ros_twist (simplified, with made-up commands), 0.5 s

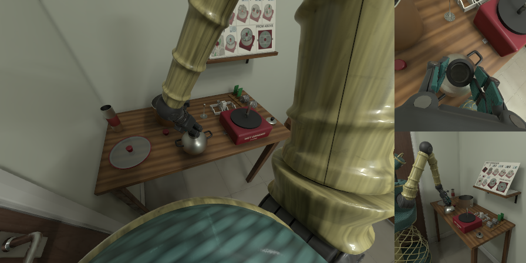R 537 -213 149, 25 -45 -86, -87 -50 1, 58. Camera 122 -36 602, 62 -30 -72, -44 -90 0

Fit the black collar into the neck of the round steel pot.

twist: {linear: {x: 0.000, y: -0.002, z: -0.021}, angular: {x: 0.00, y: 0.00, z: 0.00}}
gripper: {position: 0.046}
